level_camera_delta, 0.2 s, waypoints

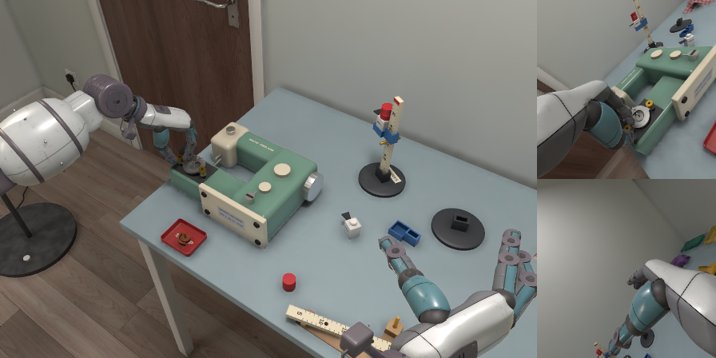R 209 481 338, 12 15 98, 99 -13 -10, 119, tips 21 -14 152, 30 130 154, 6 130 155. L -244 824 876, 3 100 2, -85 3 -52, 10, tips 23 -38 153, 34 -67 154, 9 -69 154. Base. Camera 931, -2 72 69, 100 2 0

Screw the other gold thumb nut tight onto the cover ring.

R500500500t500500500 L500498500500500500501t500500499i500498500m500498500 B500500500
